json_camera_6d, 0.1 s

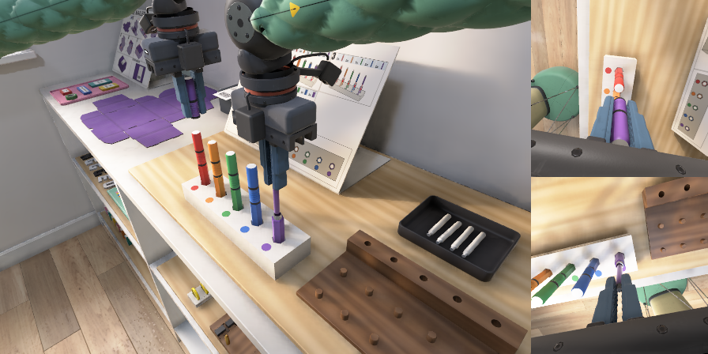R 14 1 464, 6 82 56, 65 40 -65, 7. L -127 -122 580, 6 82 56, 83 -35 42, 17. Camera 435, -6 -82 -56
{"right": {"position": [0.014, 0.001, 0.464], "rotation": [0.759, -0.405, 0.510, 0.648, 0.396, -0.650], "gripper": 0.007}, "left": {"position": [-0.127, -0.122, 0.580], "rotation": [-0.548, -0.443, 0.709, 0.834, -0.354, 0.423], "gripper": 0.017}}

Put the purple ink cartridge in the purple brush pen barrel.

{"right": {"position": [0.015, 0.009, 0.470], "rotation": [0.759, -0.406, 0.510, 0.649, 0.396, -0.650], "gripper": 0.000}, "left": {"position": [-0.127, -0.122, 0.580], "rotation": [-0.548, -0.444, 0.709, 0.834, -0.354, 0.423], "gripper": 0.012}}
